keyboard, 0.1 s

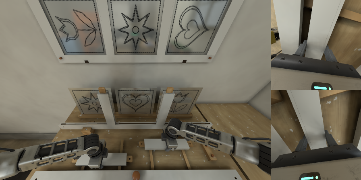R 194 624 241, 0 100 0, 0 0 -100, 56. L -185 623 162, 0 100 0, 0 0 100, 56. Base. Head 0 38. Camera 1370, 0 61 79, 100 0 0

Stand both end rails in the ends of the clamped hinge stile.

R> r11 x10 L> a1 r11 x10
